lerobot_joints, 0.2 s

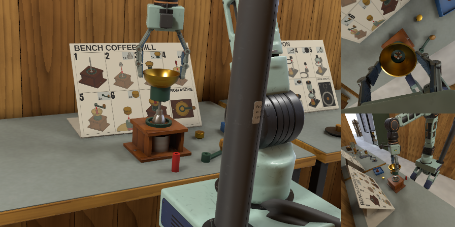R joints -6 18 -14 91 5 71 14, 511 -40 234, 0 0 -100, -39 -92 0, 102. Torso joints 248. Base. Camera -557 526 506, 83 -47 -31, -47 -88 7
{"j1.pos": -6.4, "j2.pos": 18.1, "j3.pos": -14.2, "j4.pos": 91.3, "j5.pos": 4.8, "j6.pos": 71.5, "j7.pos": 14.2, "grip.pos": 74, "t1.pos": 247.7, "forward.pos": 0.0, "left.pos": 0.0, "turn_left.pos": 0.0}

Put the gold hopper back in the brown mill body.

{"j1.pos": -6.2, "j2.pos": 19.7, "j3.pos": -13.9, "j4.pos": 95.6, "j5.pos": 5.3, "j6.pos": 65.5, "j7.pos": 13.7, "grip.pos": 68, "t1.pos": 247.9, "forward.pos": 0.1, "left.pos": 0.2, "turn_left.pos": 0.0}
